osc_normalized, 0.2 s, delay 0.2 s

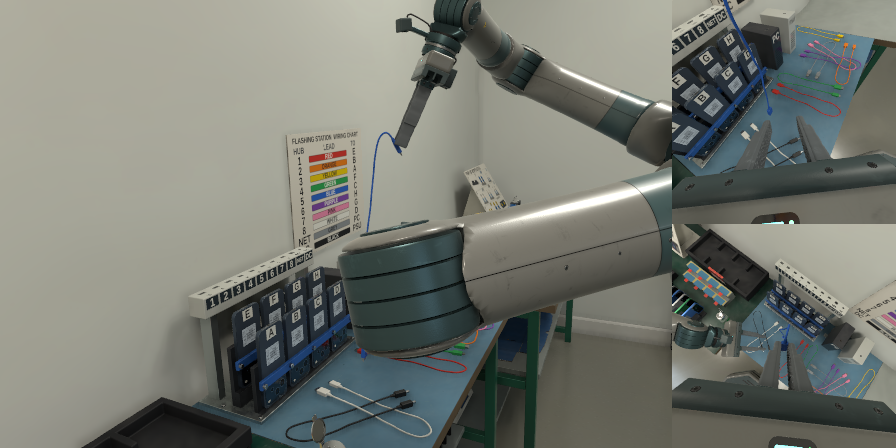R 589 2 517, 37 20 -91, 49 -87 0, 12. L 580 93 177, 41 -57 -71, -81 -58 0, 46. Base. Camera 221 917 566, 49 -85 -21, -87 -49 -5

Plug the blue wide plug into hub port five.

[0.000, 0.000, 0.000, 0.000, 0.000, 0.000, 1.00, 0.000, 0.000, 0.000, 0.000, 0.000, 0.000, 0.29, 0.000, 0.000, 0.000]
